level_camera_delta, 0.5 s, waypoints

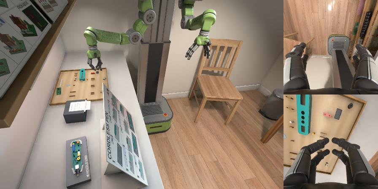R -320 628 1075, 0 100 -1, 86 1 50, 6, tips 19 -11 146, 18 11 147, -18 11 147, -18 -11 147. L 419 481 1044, 0 100 0, -98 0 -22, 126, tips 18 74 147, 18 -74 147, -18 -74 147, -18 74 147. Base. Camera 734, 3 63 78, 100 -5 0

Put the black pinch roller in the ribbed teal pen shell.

R504529612501562500499i500499500m500499500r500500500 L500500500 B500500500
